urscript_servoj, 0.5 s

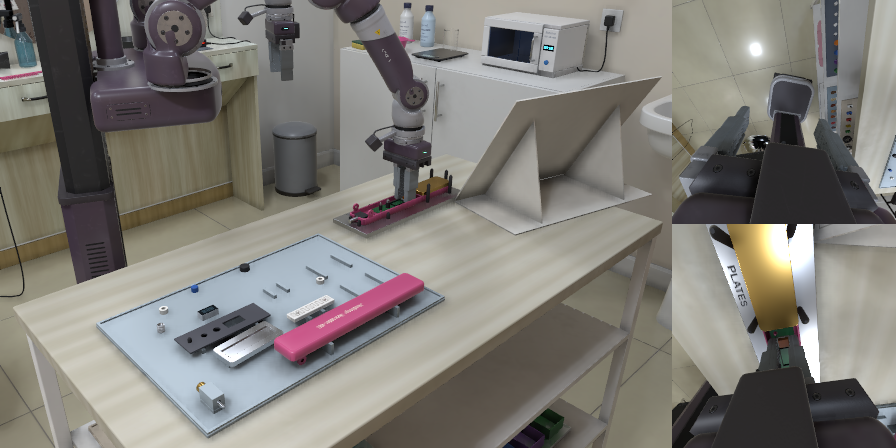R joints 11 46 46 56 -1 32 -32, 499 -273 35, 0 -1 -100, 38 -92 1, 17. L joints -16 14 10 130 0 26 16, 333 108 236, 0 0 -100, 0 -100 0, 94. Torso joints 818. Base. Camera -70 -1414 572, 30 85 -43, 94 -34 0
servoj([0.1861, 0.8107, 0.7994, 0.9734, -0.0129, 0.5566, -0.5653]) # right
rq_move(210) # right
servoj([-0.2874, 0.2427, 0.1679, 2.2769, -0.0001, 0.4545, 0.2874]) # left
rq_move(0) # left
set_torso([0.818])
set_base([0.000, 0.000, 0.0000])

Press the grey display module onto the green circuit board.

servoj([0.2162, 0.5899, 0.8440, 1.1322, -0.0114, 0.5731, -0.5967]) # right
rq_move(209) # right
servoj([-0.2885, 0.2409, 0.1679, 2.2787, -0.0006, 0.4541, 0.2890]) # left
set_base([0.000, 0.000, 0.0001])
